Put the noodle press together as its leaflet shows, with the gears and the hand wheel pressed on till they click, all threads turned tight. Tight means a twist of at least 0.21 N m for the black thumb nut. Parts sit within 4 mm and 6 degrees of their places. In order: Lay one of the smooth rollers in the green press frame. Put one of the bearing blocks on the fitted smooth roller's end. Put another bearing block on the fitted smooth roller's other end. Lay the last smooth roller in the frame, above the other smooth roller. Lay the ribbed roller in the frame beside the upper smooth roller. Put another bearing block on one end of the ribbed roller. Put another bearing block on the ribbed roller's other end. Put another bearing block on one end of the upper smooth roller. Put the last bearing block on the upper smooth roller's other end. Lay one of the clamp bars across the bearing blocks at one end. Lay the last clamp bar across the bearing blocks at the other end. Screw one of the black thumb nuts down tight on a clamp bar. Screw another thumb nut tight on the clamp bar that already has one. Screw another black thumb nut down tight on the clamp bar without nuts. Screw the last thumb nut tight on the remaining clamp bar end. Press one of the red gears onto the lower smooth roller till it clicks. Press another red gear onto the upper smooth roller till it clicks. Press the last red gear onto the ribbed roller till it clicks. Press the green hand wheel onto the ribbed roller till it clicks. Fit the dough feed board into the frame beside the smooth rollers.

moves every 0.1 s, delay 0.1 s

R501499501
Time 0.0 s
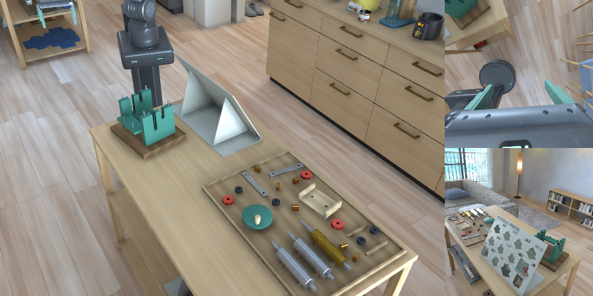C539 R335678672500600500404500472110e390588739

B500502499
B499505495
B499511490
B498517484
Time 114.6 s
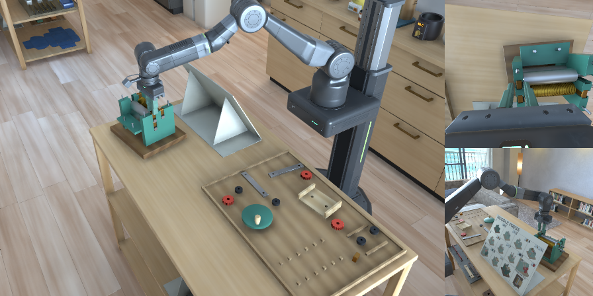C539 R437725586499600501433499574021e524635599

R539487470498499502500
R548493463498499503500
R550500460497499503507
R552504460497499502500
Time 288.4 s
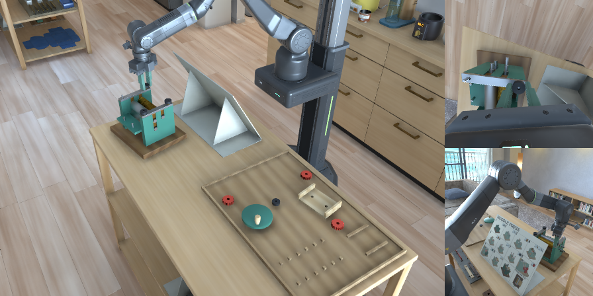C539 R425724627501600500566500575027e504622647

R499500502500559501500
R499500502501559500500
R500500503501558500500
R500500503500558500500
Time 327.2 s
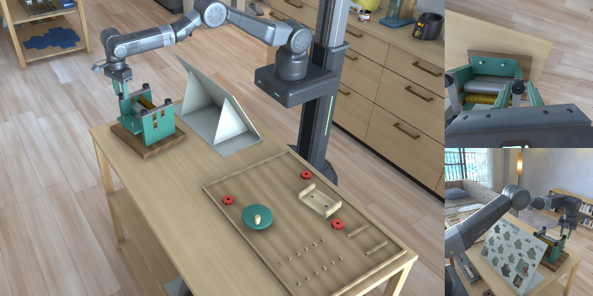C539 R404724609500600500415500552035e491648636

R501499500501442500500
R501500500500442500500
R501499500500442500500
R501499501500443500500
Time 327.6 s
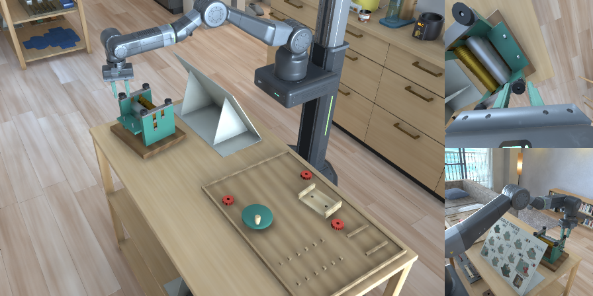C539 R404724609500600500406500467035e491648636

R501499500500443501500
R501499500500444501500
R501499500500452500500
R501499501500464500482
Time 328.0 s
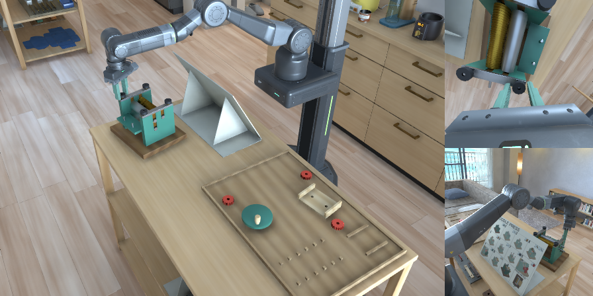C539 R404724609499600500463500407035e491647636

R501499501500480500500
hold
hold
hold
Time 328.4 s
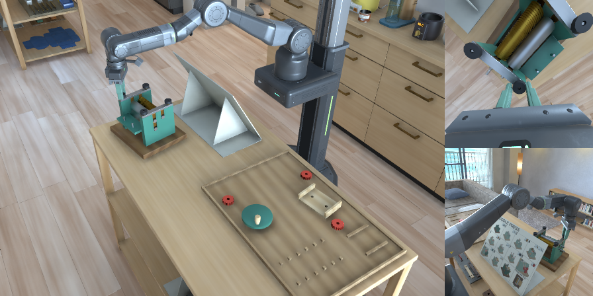C539 R404724609500600500497500400028e491647636

hold
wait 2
R502500501500525500500
R502500501500549500500
R502500501500558500490
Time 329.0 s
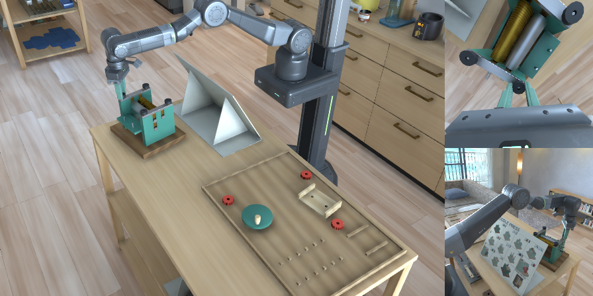C539 R404724609500600500472500404025e491647636

R502500501500559500500
R501500501500560500500
R501500501500559500500
R501500501500559500500
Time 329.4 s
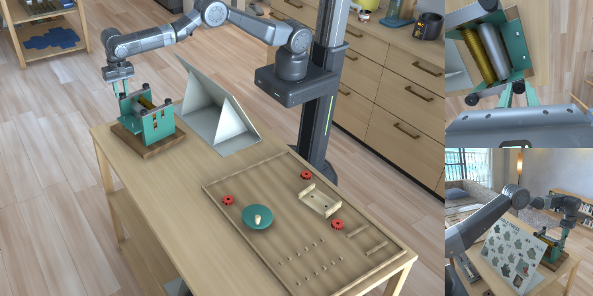C539 R404724609500600500408500461025e491647636

R501500501500559500500
R501500500500558500500
R501500500500558500500
R500500500500559500500
